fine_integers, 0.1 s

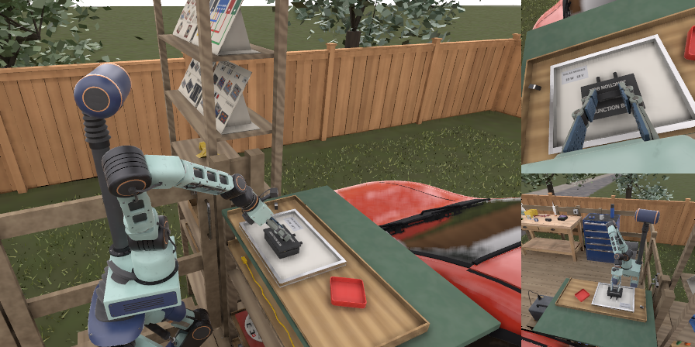R 464 -4 943, 62 10 -78, 15 -99 -1, 49. Camera 119 -931 1678, 25 85 -46, 96 -27 1
46432,-387,94315,-29054,-2103,-10238,4853

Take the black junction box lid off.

46503,-409,94731,-29069,-2101,-10250,3946
